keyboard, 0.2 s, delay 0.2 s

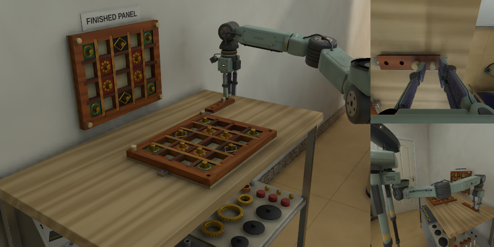R 162 501 1560, 0 100 0, 62 0 79, 29. Base. Camera 548, -1 38 93, 100 3 0

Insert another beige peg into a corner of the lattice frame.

> x29
